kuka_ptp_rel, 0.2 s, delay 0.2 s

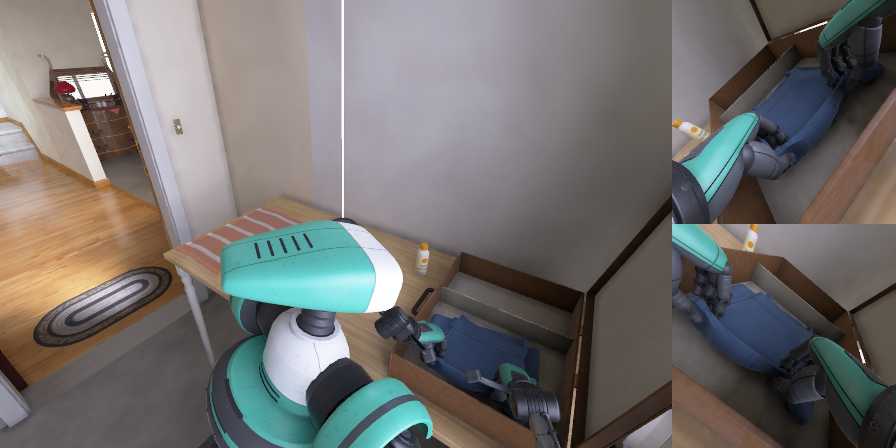R joints 65 89 -50 134 76 -43 22, 488 -211 37, 8 14 -99, 87 48 14, 4, tips 20 40 124, 20 60 127, 4 58 125, -12 56 121, -27 54 110. L joints 114 21 -97 131 46 -92 109, 435 -59 37, 13 -10 -99, -99 6 -13, 4, tips 19 -40 123, 22 -60 126, 4 -57 125, -13 -52 121, -27 -54 109. Torso joints 100. Base. Camera -83 -392 785, 47 73 -50, 84 -55 -1

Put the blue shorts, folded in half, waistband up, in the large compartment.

R: GRIP(9.9)
R: SET_thumb({thumb_x -0.3, thumb_y -4.3, thumb_z 0.8})
R: SET_index({index_x 0.5, index_y 2.2, index_z 1.0})
R: SET_middle({middle_x 0.0, middle_y 1.1, middle_z 0.7})
R: SET_little({little_x 0.0, little_y 1.3, little_z 0.0})
L: PTP_REL {A1 0.01, A2 0.03, A3 0.02, A4 0.06, A5 0.02, A6 -0.03, A7 0.01}
L: GRIP(10.2)
L: SET_thumb({thumb_x -0.9, thumb_y 5.9, thumb_z 1.1})
L: SET_index({index_x -0.3, index_y -2.5, index_z 0.5})
L: SET_middle({middle_x 0.0, middle_y -1.3, middle_z 0.5})
L: SET_ring({ring_x -0.1, ring_y -1.9, ring_z -0.1})
L: SET_little({little_x 0.0, little_y -2.5, little_z 0.0})
